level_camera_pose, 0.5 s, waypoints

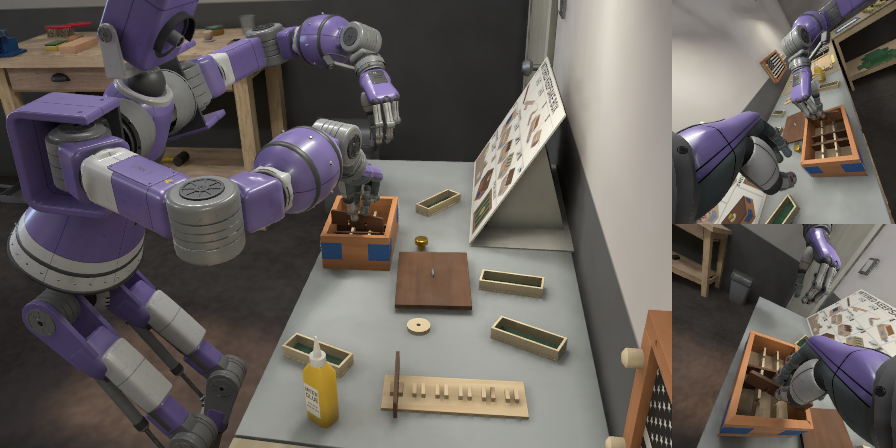R 5 547 1091, -5 100 8, 50 -4 86, 0, tips 15 41 125, 24 55 126, 7 56 126, -10 43 56. L 63 464 1283, 5 99 -16, -30 17 94, 22, tips 15 -29 124, 24 -65 125, 6 -66 125, -10 -40 66. Base. Camera 1507, -3 46 89, 100 6 0
R501637523495600508550496586000t500500500i500500500m500500500r500500500 L516616571505599484470517594022t500500500i500500500m500500500r500500500 B500500500

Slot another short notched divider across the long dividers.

R501641523493600507525495597000t501517493i498492497m499491496 L516616571505599484470517594023i500499500m500500501r500499499
